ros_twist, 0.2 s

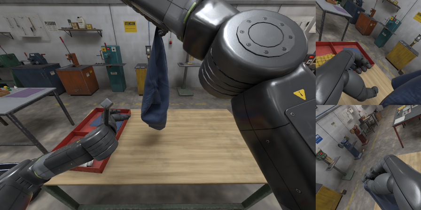R 630 -12 1545, 93 10 -34, 7 -99 -8, 0, tips 13 47 123, 22 50 126, 3 50 127, -13 47 122, -28 49 109. L 481 163 1191, 81 -42 -41, -46 -89 1, 47, tips 15 -16 124, 21 -78 125, 4 -77 125, -12 -78 122, -28 -80 109. Base. Camera 83 1 1496, 84 -1 -54, -1 -100 0

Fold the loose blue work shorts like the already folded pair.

right_twist: {linear: {x: 0.000, y: 0.000, z: 0.000}, angular: {x: 0.00, y: 0.00, z: 0.00}}
right_gripper: {position: 0.000}
right_thumb: {thumb_x: 0.000, thumb_y: 0.000, thumb_z: 0.000}
right_index: {index_x: 0.000, index_y: 0.000, index_z: 0.000}
right_middle: {middle_x: 0.000, middle_y: 0.000, middle_z: 0.000}
right_ring: {ring_x: 0.000, ring_y: 0.000, ring_z: 0.000}
right_little: {little_x: 0.000, little_y: 0.000, little_z: 0.000}
left_twist: {linear: {x: 0.000, y: 0.000, z: 0.000}, angular: {x: 0.00, y: 0.00, z: 0.00}}
left_gripper: {position: 0.047}
left_thumb: {thumb_x: 0.000, thumb_y: 0.000, thumb_z: 0.000}
left_index: {index_x: 0.000, index_y: 0.000, index_z: 0.000}
left_middle: {middle_x: 0.000, middle_y: 0.000, middle_z: 0.000}
left_ring: {ring_x: 0.000, ring_y: 0.000, ring_z: 0.000}
left_little: {little_x: 0.000, little_y: 0.000, little_z: 0.000}
cmd_vel: {linear: {x: 0.000, y: 0.000}, angular: {z: 0.00}}
